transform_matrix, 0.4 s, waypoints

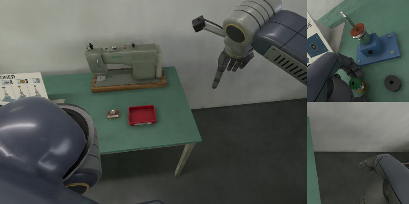R 539 83 443, 0 0 -100, 100 0 0, 96, tips 15 -12 123, 21 106 124, 4 106 125, -13 107 122, -28 104 102. L 141 652 19, 1 2 -100, -41 -91 -3, 36, tips 15 -21 124, 24 -72 125, 6 -72 125, -10 -41 65, -22 -39 59. Camera 96 47 751, 53 38 -76, 58 -82 0
right matrix: 0.001 1.000 -0.002 0.539 1.000 -0.001 -0.001 0.083 -0.001 -0.002 -1.000 0.443; gripper: 0.096; thumb: 0.015 -0.012 0.123; index: 0.021 0.106 0.124; middle: 0.004 0.106 0.125; ring: -0.013 0.107 0.122; little: -0.028 0.104 0.102
left matrix: 0.913 -0.408 0.012 0.141 -0.409 -0.912 0.025 0.652 0.001 -0.028 -1.000 0.019; gripper: 0.036; thumb: 0.015 -0.021 0.124; index: 0.024 -0.072 0.125; middle: 0.006 -0.072 0.125; ring: -0.010 -0.041 0.065; little: -0.022 -0.039 0.059

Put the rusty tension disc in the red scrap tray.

right matrix: 0.003 1.000 -0.002 0.539 1.000 -0.003 -0.001 0.082 -0.001 -0.002 -1.000 0.444
left matrix: 0.913 -0.407 0.009 0.148 -0.407 -0.913 0.016 0.655 0.002 -0.018 -1.000 0.134; gripper: 0.038; thumb: 0.015 -0.020 0.124; index: 0.024 -0.073 0.125; middle: 0.006 -0.073 0.125; ring: -0.010 -0.040 0.065; little: -0.021 -0.039 0.059
